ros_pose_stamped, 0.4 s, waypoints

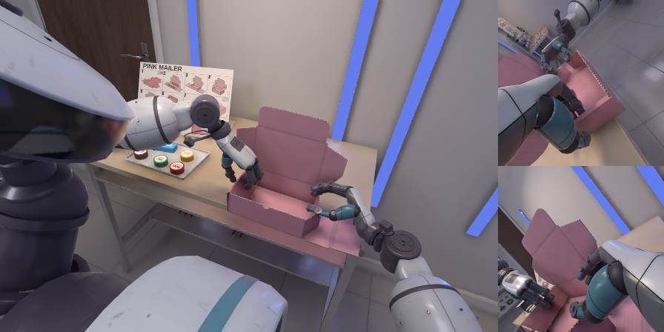R 707 -200 886, -3 98 -20, 98 7 21, 46, tips 21 25 153, 30 91 155, 6 91 154. L 710 41 870, 19 5 -98, 1 100 5, 33, tips 21 -33 153, 29 -86 155, 6 -85 155. Base. Camera 43 -249 1445, 76 30 -58, 39 -92 4
right_pose: {position: {x: 0.7073, y: -0.2002, z: 0.8865}, orientation: {x: -0.479, y: -0.610, z: -0.486, w: 0.403}}
right_gripper: {position: 0.0460}
right_thumb: {thumb_x: 0.0212, thumb_y: 0.0245, thumb_z: 0.1528}
right_index: {index_x: 0.0296, index_y: 0.0912, index_z: 0.1547}
right_middle: {middle_x: 0.0057, middle_y: 0.0908, middle_z: 0.1540}
left_pose: {position: {x: 0.7104, y: 0.0415, z: 0.8702}, orientation: {x: 0.009, y: 0.995, z: 0.025, w: 0.094}}
left_gripper: {position: 0.0325}
left_thumb: {thumb_x: 0.0214, thumb_y: -0.0326, thumb_z: 0.1531}
left_index: {index_x: 0.0294, index_y: -0.0860, index_z: 0.1550}
left_middle: {middle_x: 0.0061, middle_y: -0.0851, middle_z: 0.1550}
base: {forward: 0.0000, left: 0.0000, turn_left: 0.000}

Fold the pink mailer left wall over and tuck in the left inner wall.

right_pose: {position: {x: 0.7081, y: -0.1982, z: 0.8776}, orientation: {x: -0.474, y: -0.612, z: -0.488, w: 0.402}}
right_gripper: {position: 0.0485}
right_thumb: {thumb_x: 0.0075, thumb_y: 0.0221, thumb_z: 0.1519}
right_index: {index_x: 0.0295, index_y: 0.0914, index_z: 0.1541}
right_middle: {middle_x: 0.0057, middle_y: 0.0908, middle_z: 0.1550}
left_pose: {position: {x: 0.6980, y: 0.0572, z: 0.9061}, orientation: {x: 0.014, y: 0.997, z: -0.068, w: 0.040}}
left_gripper: {position: 0.0309}
left_thumb: {thumb_x: 0.0216, thumb_y: -0.0327, thumb_z: 0.1523}
left_index: {index_x: 0.0294, index_y: -0.0830, index_z: 0.1540}
left_middle: {middle_x: 0.0061, middle_y: -0.0848, middle_z: 0.1549}
base: {forward: 0.0000, left: 0.0001, turn_left: 0.000}
